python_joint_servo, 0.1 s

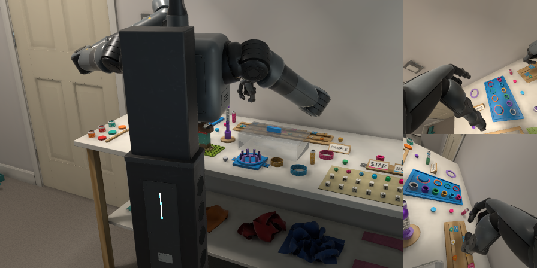R joints 33 44 -38 111 48 -67 14, 585 -101 144, -1 0 -100, 77 63 -1, 14, tips 17 24 108, 26 64 109, 6 44 75, -13 40 66. L joints 45 65 -23 134 59 -99 62, 518 181 361, 0 0 -100, -100 0 0, 71, tips 17 13 122, 29 -105 124, 6 -44 75, -13 -40 67. Torso joints 651. Base. Camera -1179 -463 725, 88 29 -38, 30 -95 -3
right.servo_j([0.576, 0.772, -0.669, 1.932, 0.838, -1.172, 0.252])
right.gripper.move(0.014)
right.move_thumb(0.017, 0.024, 0.108)
right.move_index(0.026, 0.064, 0.109)
right.move_middle(0.006, 0.044, 0.075)
right.move_ring(-0.013, 0.040, 0.066)
left.servo_j([0.783, 1.129, -0.409, 2.347, 1.025, -1.733, 1.075])
left.gripper.move(0.071)
left.move_thumb(0.017, 0.013, 0.122)
left.move_index(0.029, -0.105, 0.124)
left.move_middle(0.006, -0.044, 0.075)
left.move_ring(-0.013, -0.040, 0.067)
torso.move(0.651)
base.move(0.000, 0.000, 0.000)

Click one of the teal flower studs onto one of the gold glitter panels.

right.servo_j([0.591, 0.705, -0.738, 1.800, 0.865, -1.061, 0.100])
right.gripper.move(0.012)
right.move_thumb(0.017, 0.026, 0.108)
right.move_index(0.026, 0.064, 0.108)
right.move_ring(-0.013, 0.040, 0.067)
left.move_index(0.029, -0.105, 0.123)
left.move_middle(0.006, -0.044, 0.076)
